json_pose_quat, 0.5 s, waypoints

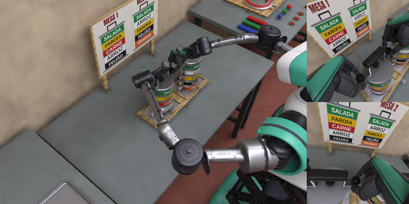R 618 36 237, 13 32 -94, 92 -40 -1, 10, tips 15 29 124, 15 63 125, 7 45 63, -10 43 56, -22 41 51. L 623 181 235, -14 -32 -94, -92 40 0, 10, tips 20 -29 124, 15 -63 125, 7 -45 63, -10 -43 56, -22 -42 51. Base. Camera 36 869 1201, 41 -50 -76, -77 -64 0
{"right": {"position": [0.618, 0.036, 0.237], "rotation": [0.100, -0.823, -0.540, -0.146], "gripper": 0.010, "thumb": [0.015, 0.029, 0.124], "index": [0.015, 0.063, 0.125], "middle": [0.007, 0.045, 0.063], "ring": [-0.010, 0.043, 0.056], "little": [-0.022, 0.041, 0.051]}, "left": {"position": [0.623, 0.181, 0.235], "rotation": [0.148, 0.539, -0.824, 0.097], "gripper": 0.010, "thumb": [0.020, -0.029, 0.124], "index": [0.015, -0.063, 0.125], "middle": [0.007, -0.045, 0.063], "ring": [-0.010, -0.043, 0.056], "little": [-0.022, -0.042, 0.051]}, "base": [0.000, 0.000, 0.000]}

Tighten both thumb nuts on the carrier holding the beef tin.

{"right": {"position": [0.619, 0.036, 0.238], "rotation": [0.100, -0.826, -0.535, -0.147], "gripper": 0.000, "thumb": [0.030, 0.068, 0.104], "index": [0.024, 0.026, 0.106], "ring": [-0.011, 0.043, 0.056], "little": [-0.021, 0.041, 0.052]}, "left": {"position": [0.623, 0.179, 0.237], "rotation": [0.158, 0.453, -0.873, 0.084], "gripper": 0.000, "thumb": [0.015, -0.068, 0.105], "index": [0.024, -0.025, 0.104], "little": [-0.021, -0.042, 0.051]}}
